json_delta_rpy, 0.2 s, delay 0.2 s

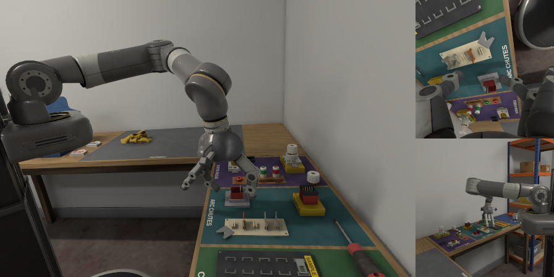R 414 -399 99, 16 1 -99, -43 90 -7, 77, tips 0 -60 176, 30 125 157, 0 40 171, -30 125 157. Base. Camera 71 -812 414, 54 78 -30, 80 -59 -8

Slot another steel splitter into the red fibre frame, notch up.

{"arm": {"position": {"x": -6.1, "y": -3.7, "z": -0.3}, "rotation": {"roll": -0.5, "pitch": 3.2, "yaw": 12.3}, "grip": 0.35, "thumb": {"thumb_x": 0.0, "thumb_y": 6.5, "thumb_z": -8.9}, "middle": {"middle_x": 0.0, "middle_y": 0.6, "middle_z": -0.2}}}
